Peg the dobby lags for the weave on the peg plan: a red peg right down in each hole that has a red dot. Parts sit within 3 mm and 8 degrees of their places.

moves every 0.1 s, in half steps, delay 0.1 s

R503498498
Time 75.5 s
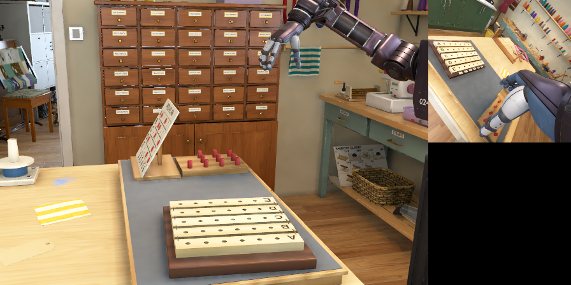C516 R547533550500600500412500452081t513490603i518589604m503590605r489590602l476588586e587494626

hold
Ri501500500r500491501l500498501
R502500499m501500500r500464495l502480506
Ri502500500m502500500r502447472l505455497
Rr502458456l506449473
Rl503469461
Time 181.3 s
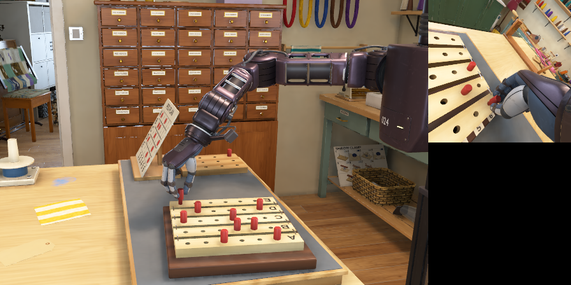C516 R483595484500600500415500447012t512526604i520552605m505550605r491536547l482535543e533535555

R503476493t500499500m500503500r500500502l500500502
R501486494i500501500r500499503l500499503
Rr500498506l500498505
hold
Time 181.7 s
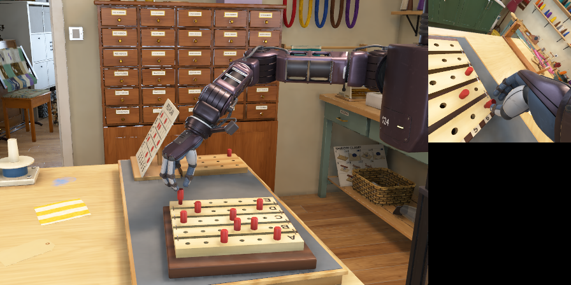C516 R483592483500600500415500447015t512526604i520553605m505553605r492535551l482534546e533533555

Rt501503501i500495500m500496501r500499505l501499504
R503498498
Rt500504500i500494500m500495500
Rt500505500i500494500m500494500
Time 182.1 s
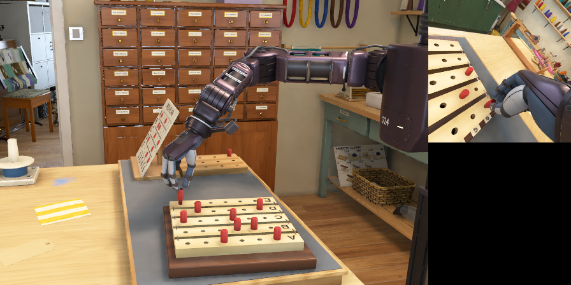C516 R483591483500600500415500447008t513528605i520548606m505549606r492534555l482533550e533533555

Rt500505500i500494500m500494500
Rt500505500i500495500m500495500
R502500499t500505500
R502506499t500503499i499497499m500498499
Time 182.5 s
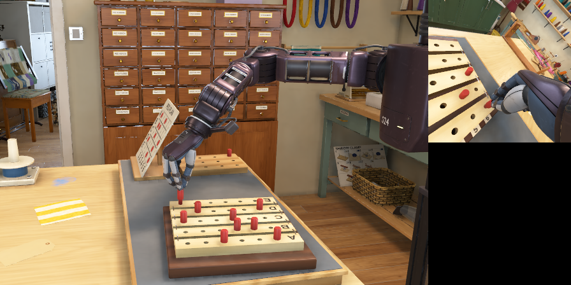C516 R483592483500600500415500447000t513534605i520542606m505543606r492534555l482533550e533533555

R502512499t501508497i499495498m500496497r500500499l500500499
R502520499t501506498i499497499m500497499r500500497l500500498
R500526500t501507498i499497499m500497500
R500530500t501508498i499497499m500497500r500500498l500500498
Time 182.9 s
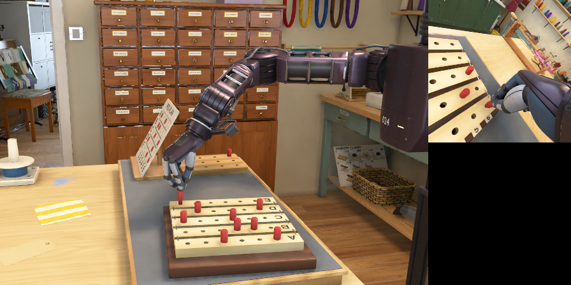C516 R483593483500600500415500447000t512534605i519540605m505539604r492534553l482533548e533535554

R502532499t501509497r500501498
R501530497l500501498
R501526497r500501498
hold
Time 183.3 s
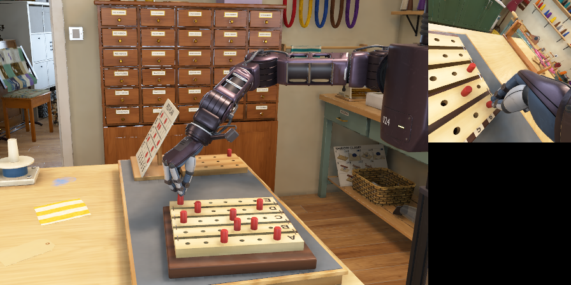C516 R483595483499600500415499447000t512534605i519540605m505538604r492535551l482533546e533536554

hold
R500504500
R502488506m500499500
R509468532502508499500t501503498i500501500m500503500r500500501l501500501
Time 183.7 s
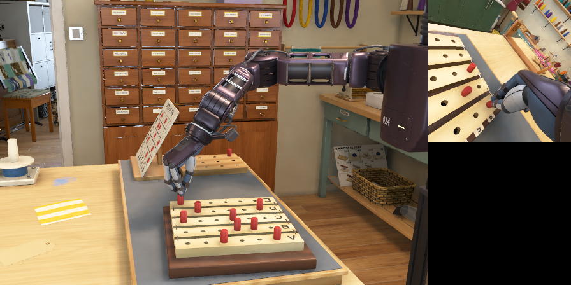C516 R483595483500600500415500447000t512534604i519540605m505540605r492535550l482534546e533535555

R521452565500516500500t500494500i501510502m500511501r500499502l500500501
R534458598500522500500t500488500i501516500m500516500r500498503l500500501
R540478615500526500500t500488501i502515501m500514501r500499503l500500501
R540492625500528500500t500492500i500511499l500500501
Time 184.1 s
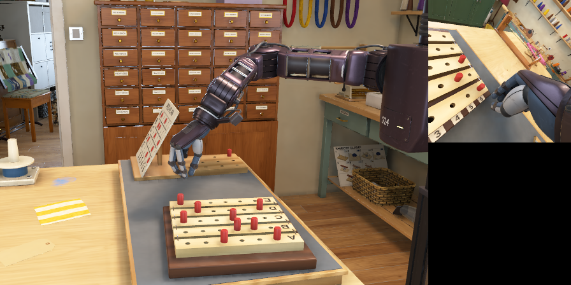C516 R489588504500600500408500461019t512523605i521554606m505556605r492533554l482533547e539531571

R541498627500528500500i499505499l500500501
R541498627502528499500r500500501l500500501e570498598
R541498627502528499500l500500501e575498587
R540500625502528499500l500500501e580500581
